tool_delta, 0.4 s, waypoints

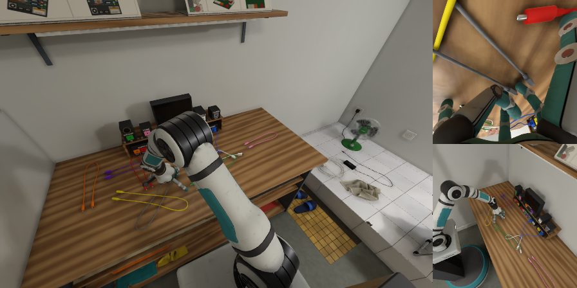R -250 773 550, 10 94 33, 27 -34 90, 44, tips 0 28 100, 112 -36 129, 18 25 147, -18 25 147, -111 -36 130. Base. Camera 783, 0 68 73, 100 0 0

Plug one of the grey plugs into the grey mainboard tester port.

R500505485500499500501i500500500m500500500r500500500l500500500 B500500500
